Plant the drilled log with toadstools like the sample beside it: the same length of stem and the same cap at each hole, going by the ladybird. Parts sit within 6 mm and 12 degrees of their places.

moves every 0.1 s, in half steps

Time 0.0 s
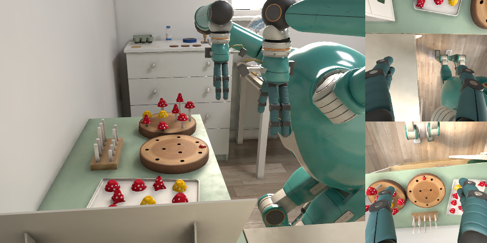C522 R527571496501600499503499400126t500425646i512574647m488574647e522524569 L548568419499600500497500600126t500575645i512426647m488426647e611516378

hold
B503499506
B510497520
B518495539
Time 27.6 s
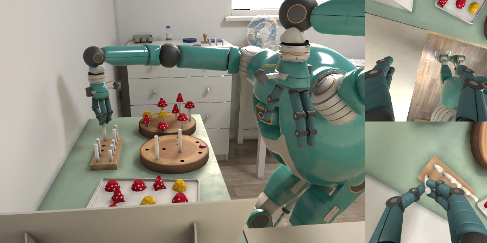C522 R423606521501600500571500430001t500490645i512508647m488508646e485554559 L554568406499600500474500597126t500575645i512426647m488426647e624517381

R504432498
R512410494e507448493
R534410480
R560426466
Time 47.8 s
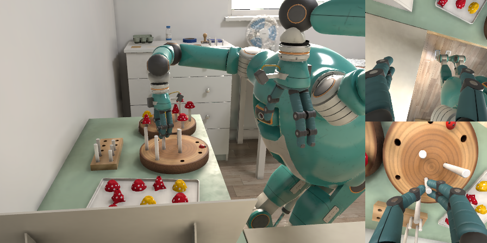C522 R481611497503600496550495414001t500491645i512510647m488509647e487555573 L554568406499600500474500597126t500575645i512426647m488426647e624517381

R500512500
R500510500
R500500500
hold
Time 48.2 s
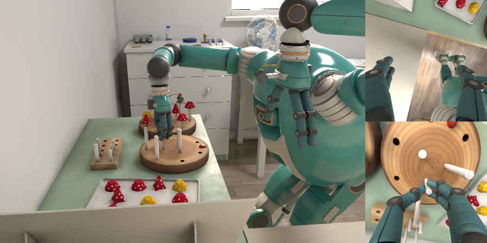C522 R481612497503600496550495414000t500492645i512509647m488508646e487556573 L554568406499600500474500597126t500575645i512426647m488426647e624517381

hold
hold
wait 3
Rt500499500i500500499m500501500
Rt500492501i500507500m500508500
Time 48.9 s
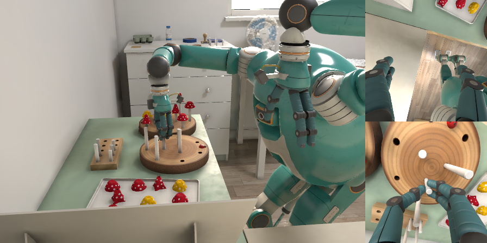C522 R481612497503600496550495414002t500491645i512510646m488509647e487555573 L554568406499600500474500597126t500575645i512426647m488426647e624517381

Rt500487501i500512500m500513500
Rt500488500i500512500m500513500
Rt500492500
Ri500503500m500503500
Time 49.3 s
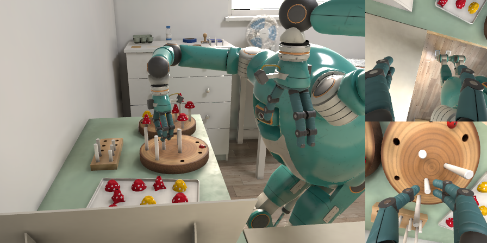C522 R481612497503600496550495414027t500478646i512522646m488522646e487555573 L554568406499600500474500597126t500575645i512426647m488426647e624517381

hold
R500498500
R500486500
R497470500
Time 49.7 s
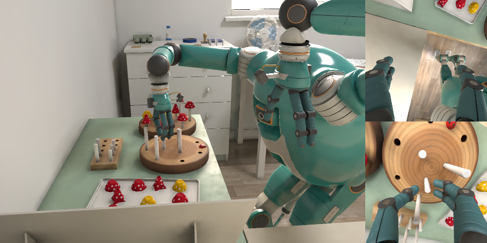C522 R480610497503600496550495414028t500477646i512522646m488522647e487555573 L554568406499600500474500597126t500575645i512426647m488426647e624517381

R487444498501496498500
R472424495501494498500
R442430491502486501500
R412454490500478503500
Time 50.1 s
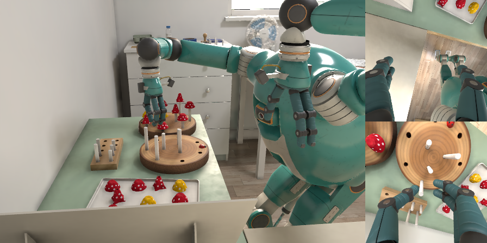C522 R471596496503600497557496418028t500477646i512522646m488522647e487549570 L554568406499600500474500597126t500575645i512426647m488426647e624517381

R391484485500470503500e495494455
R381508485502464504500e492502438
R379528484503460507500e494512432
R384540485503460507500e495518421
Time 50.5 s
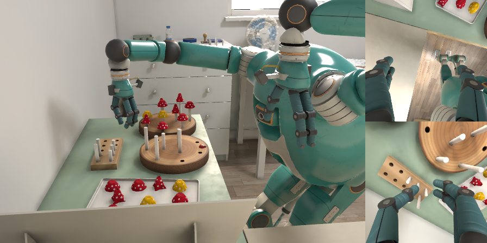C522 R446599493501600498576498435028t500477646i512522646m488522647e485550557 L554568406499600500474500597126t500575645i512426647m488426647e624517381

R397536487501468506500
R412534487501476506500
R428526488499482504500
R449520493499488504500
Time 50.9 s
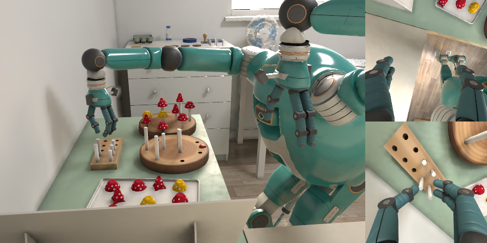C522 R429604491500600499586500448028t500477646i512522646m488522646e486553539 L554568406499600500474500597126t500575645i512426647m488426647e624517381

R469512495
R487504498
hold
hold
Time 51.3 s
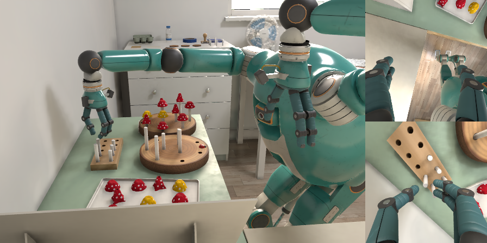C522 R425605491498600499587501450028t500477646i512522646m488522647e488554533 L554568406499600500474500597126t500575645i512426647m488426647e624517381

hold
hold
R496512499t500504500i500497500m500497500
R492526501502500501500t500506500i500496500m500495500
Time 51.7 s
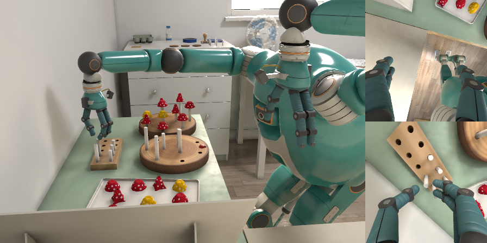C522 R425607491498600499587501450025t500479646i512521646m488521647e488554533 L554568406499600500474500597126t500575645i512426647m488426647e624517381

R494532501i500496500
R497528500t500506500i500496500m500495500
R500522500t500506500i500496500m500495500
R501514498t500506500i500496500m500495500
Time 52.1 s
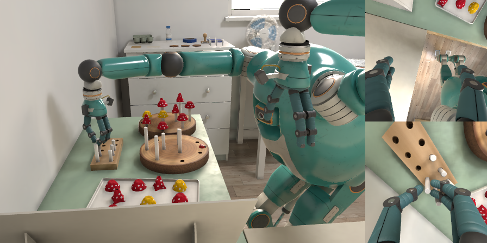C522 R424612491497600499587502450012t500486646i512516646m488515647e488557532 L554568406499600500474500597126t500575645i512426647m488426647e624517381

Rt500506500i500496500m500495500
R500502500t500506500i500496500m500495500
Rt500506500i500495500m500495500
Ri500495500m500495500
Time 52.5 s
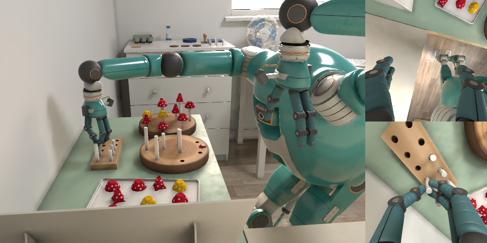C522 R424613491497600499587502450002t500492646i512512647m488510647e488558533 L554568406499600500474500597126t500575645i512426647m488426647e624517381

Rt500500499i500501500m500495500
Rt500503498i500498499m500498499
Rt500506498i500497499
Rt500506498i500496499
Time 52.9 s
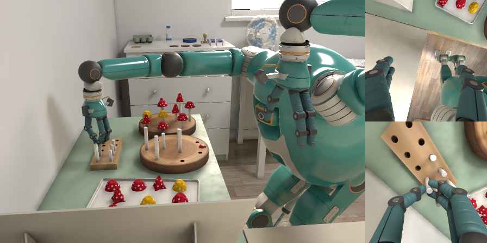C522 R424613491497600499587502450000t500493646i512512647m488509647e488558533 L554568406499600500474500597126t500575645i512426647m488426647e624517381

R500498500m500498499
R500484500t500503499
R501466498
R512440496
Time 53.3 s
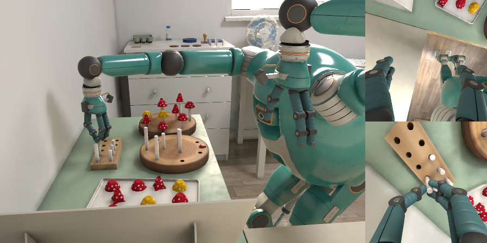C522 R425608491497600499587502450000t500493646i512512647m488509647e488556532 L554568406499600500474500597126t500575645i512426647m488426647e624517381

R529420493
R553418491e492458553
R575426484e495458563
R593436482500500500500
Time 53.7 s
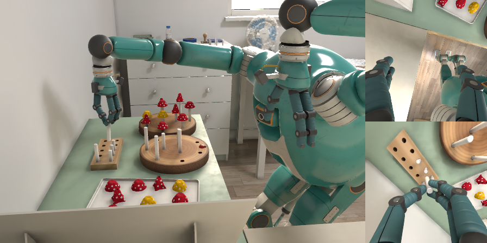C522 R437592488497600499587502450000t500493646i512512647m488509647e487548542 L554568406499600500474500597126t500575645i512426647m488426647e624517381

R608440478
R619452473
R624462472
R627478472e504480512
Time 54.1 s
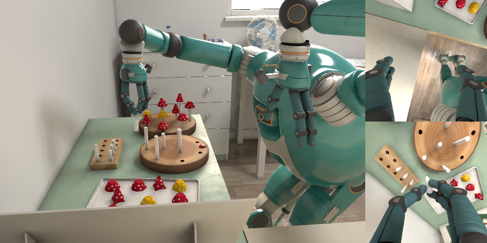C522 R463582482497600499587502450000t500493646i512512647m488509647e487543550 L554568406499600500474500597126t500575645i512426647m488426647e624517381

R628496470500500500500
R624524470
R614554473
R594576478
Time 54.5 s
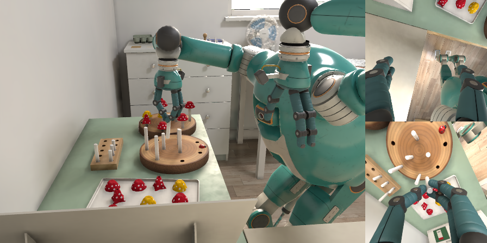C522 R488589476496600499587503450000t500493646i512512647m488509647e487543549 L554568406499600500474500597126t500575645i512426647m488426647e624517381

R570590483
R542582488e495534489
R522560493e497522493
R508530499e498514499
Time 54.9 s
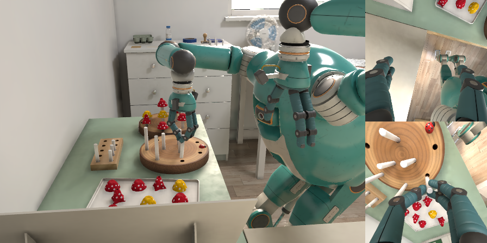C522 R497605474497600500587502450000t500493646i512512647m488509647e486550547 L554568406499600500474500597126t500575645i512426647m488426647e624517381

R503512500e499508502
Re500502500
hold
hold
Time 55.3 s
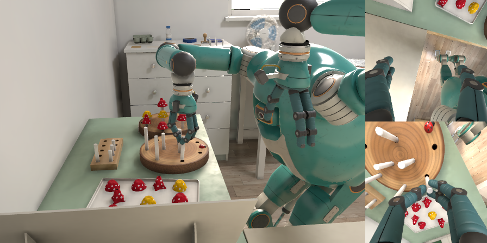C522 R497605474497600499587502450000t500493646i512512647m488509647e485551547 L554568406499600500474500597126t500575645i512426647m488426647e624517381

R496502502501500496500
R494504505501500488500
R494508505501500488500
R496510502i500495498
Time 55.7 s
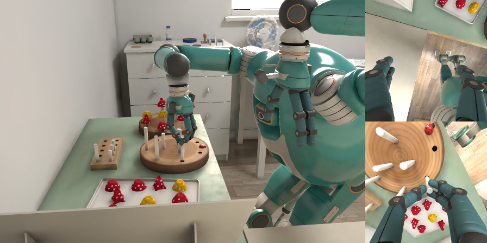C522 R496606475504600500587497450000t500493646i512512647m488509647e485553548 L554568406499600500474500597126t500575645i512426647m488426647e624517381

R500510500
R500512500
R500512500t500504498i500497499
R500512500
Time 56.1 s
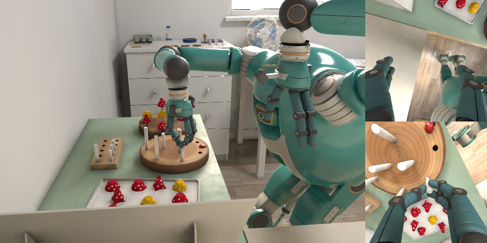C522 R496609475504600500587497450000t500493646i512512647m488508647e485554548 L554568406499600500474500597126t500575645i512426647m488426647e624517381

R500512500
R500510500
R500510500
R500512500
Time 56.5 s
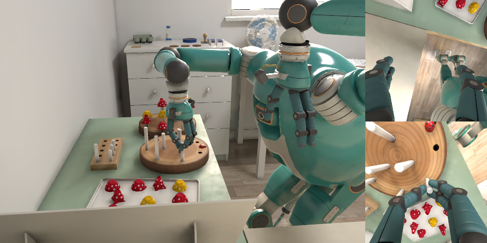C522 R496611475504600500587497450000t500494646i512513647m488508647e485556548 L554568406499600500474500597126t500575645i512426647m488426647e624517381

R500512500
R500510500
R500508500
R500500500
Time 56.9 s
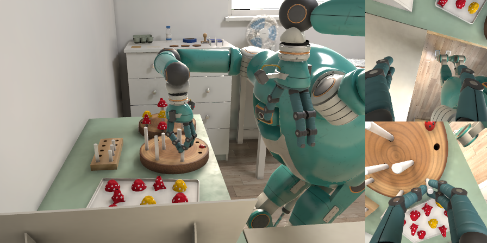C522 R496613475503600500587497450000t500494645i512512647m488508646e485557548 L554568406499600500474500597126t500575645i512426647m488426647e624517381

R500498500
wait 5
Rt500498500i500500499m500502500
Rt500489500i500505499m500509500
Rt500484500i500509499m500513500
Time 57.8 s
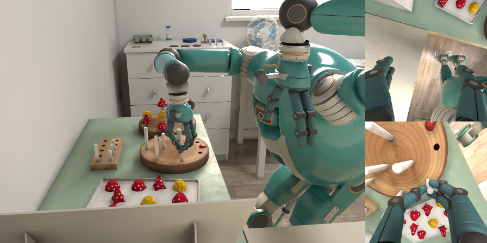C522 R496612475503600500587497450004t500491645i512514646m488510646e485556548 L554568406499600500474500597126t500575645i512426647m488426647e624517381

Rt500486500i500509500m500513500
Rm500509500
Rm500504500
Ri500501500
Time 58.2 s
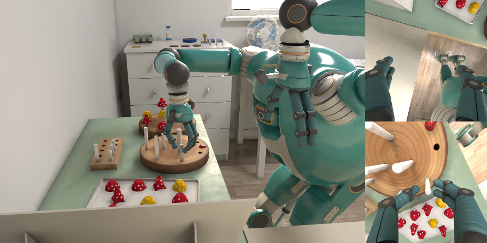C522 R496612475503600500587497450028t500477645i512522646m488522646e485556548 L554568406499600500474500597126t500575645i512426647m488426647e624517381

R500498500
R500484500
R499468502
R492446501
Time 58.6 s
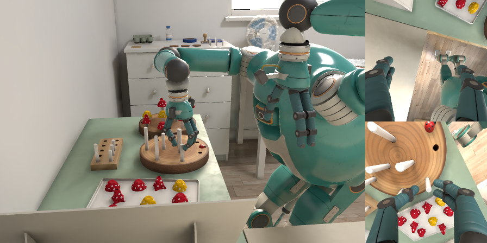C522 R496609475504600500587497450028t500477645i512522646m488522646e485555548 L554568406499600500474500597126t500575645i512426647m488426647e624517381

R476432503500502500500
R441440505499510502500
R407460508498518503500
R383482511495524504500e501488513
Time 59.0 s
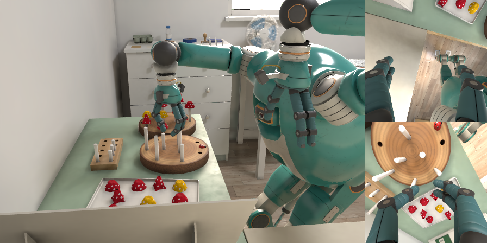C522 R487598476503600499584497446028t500477645i512522646m488522646e485550549 L554568406499600500474500597126t500575645i512426647m488426647e624517381

R374496509494528505500
R371508510494532508500
R374520512497534508500
R375524510496534509500
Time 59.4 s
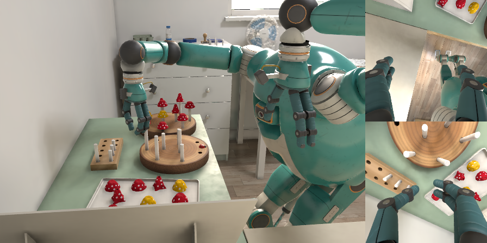C522 R457598478497600495569498427028t500477645i512522646m488522646e485550549 L554568406499600500474500597126t500575645i512426647m488426647e624516381

R377528509496532509500
R385530507497526508500
R398528507498520506500
R426522504499512504500
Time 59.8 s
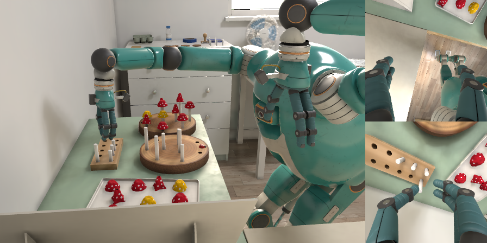C522 R432603481492599494553499415028t500477645i512522646m488522646e487553538 L554568406499600500474500597126t500575645i512426647m488426647e624516381

R456516501499506504500
R478508500
hold
hold
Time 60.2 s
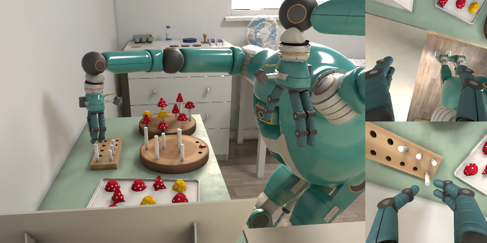C522 R425605481490599494551500414028t500477645i512522646m488522646e488554532 L554568406499600500474500597126t500575645i512426647m488426647e624516381

R501502498
hold
hold
hold
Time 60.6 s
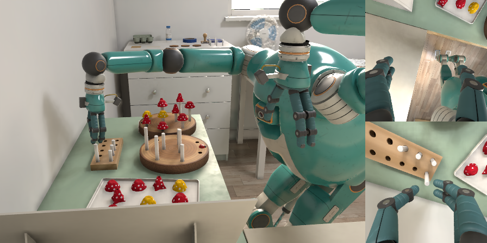C522 R425605481489599494551500414028t500477645i512522646m488522646e488554533 L554568406499600500474500597126t500575645i512426647m488426647e624516381

hold
hold
hold
hold
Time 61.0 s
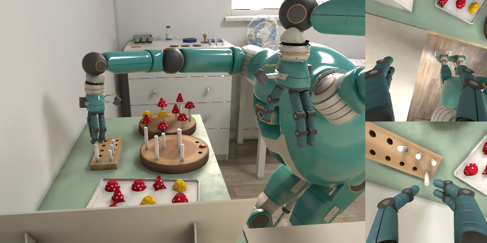C522 R425605481489599494551500414028t500477645i512522646m488522646e488554533 L554568406499600500474500597126t500575645i512426647m488426647e624516381

hold
hold
hold
hold
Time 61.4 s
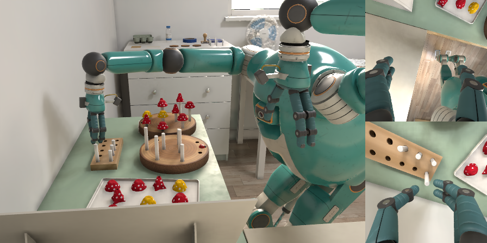C522 R425605481489599494551500414028t500477645i512522646m488522646e488554533 L554568406499600500474500597126t500575645i512426647m488426647e624516381

hold
R498512499503502500500t500504500i500496500m500497500
R498526499m500496500
R498534499t500504500i500496500m500496500
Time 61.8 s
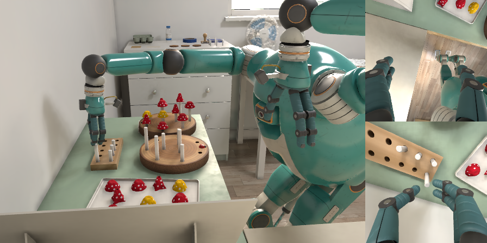C522 R425608481490599495550501413023t500480645i512520646m488521646e488555531 L554568406499600500474500597126t500575645i512426647m488426647e624516381

R499532502t500504500i500496500m500496500
R500522500t500504500i500496500m500496500
R500514500t500504500i500496500m500496500
Rt500504500i500496500m500496500
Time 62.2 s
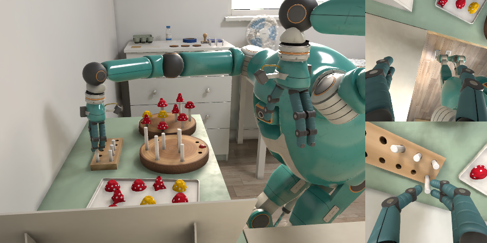C522 R425613481489599495550501413014t500484645i512516646m488516646e488558532 L554568406499600500474500597126t500575645i512426647m488426647e624516381

R500502500t500504500i500496500m500496500
Rt500504500i500496500m500496500
Rt500504500i500496500m500496500
Rt500504500i500496500m500496500
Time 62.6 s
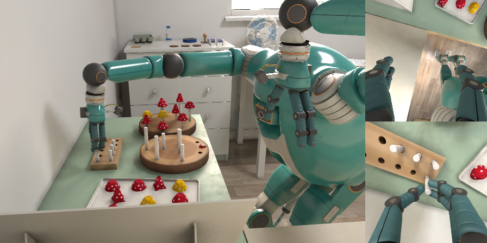C522 R425613481489599495550501413005t500489645i512511646m488511646e488558532 L554568406499600500474500597126t500575645i512426647m488426647e624516381

Rt500504500i500495500m500496500
Rt500499500i500501500m500498500
Rt500503499i500498499m500498499
R500498500t500503498
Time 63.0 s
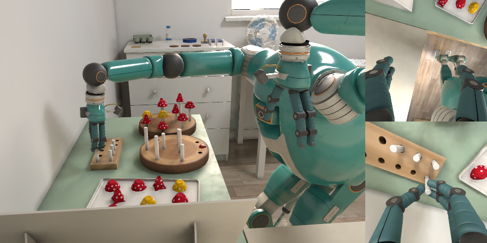C522 R425613481489599495550501413003t500490646i512510647m488510647e488558532 L554568406499600500474500597126t500575645i512426647m488426647e624516381

R500484500t500504498i500497499
R502466501
R510444507t500503499m500498499e495466518
R520432514e495460543
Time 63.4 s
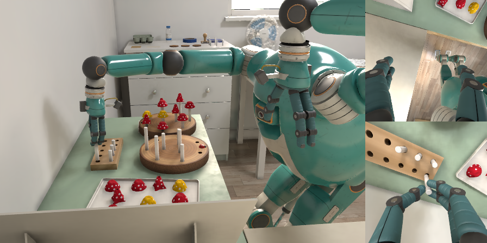C522 R426606481489599495550501413002t500491645i512509647m488510646e488554533 L554568406499600500474500597126t500575645i512426647m488426647e624517381

R537442528e488468572
R553460539
R563478549500500500500
R573482556
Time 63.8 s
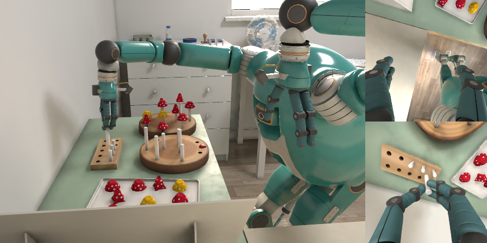C522 R437597489489599495550501413002t500491645i512509646m488510646e485549552 L554568406499600500474500597126t500575645i512426647m488426647e624517381

R586492565
R598504573500500500500e515494615
R601516576e522494611
R598528573
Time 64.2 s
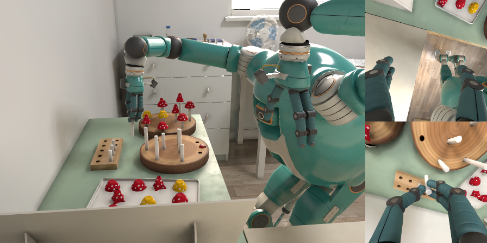C522 R457597504488599495550501413002t500491645i512509646m488510646e488548576 L554568406499600500474500597126t500575645i512426647m488426647e624517381

R587536564
R566536549
R541530529
R518518513
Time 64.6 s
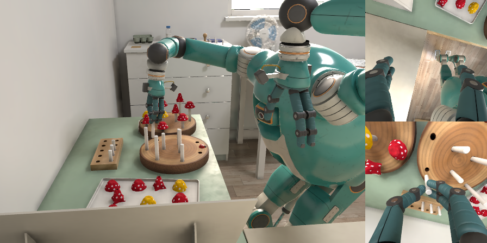C522 R472604514489599495550501413002t500491645i512509646m488510646e493550589 L554568407499600500474500597126t500575645i512426647m488426647e624517381

hold
R500502500
hold
hold
R503500502
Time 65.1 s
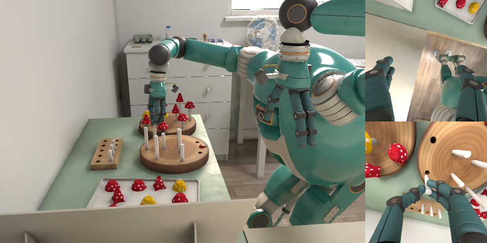C522 R473605515490599495550501413002t500491645i512509646m488510646e493551590 L554568406499600500474500597126t500575645i512426647m488426647e624517381

R507500505500500497500
R507502505498500496500
R508502503496500495500
R506504502
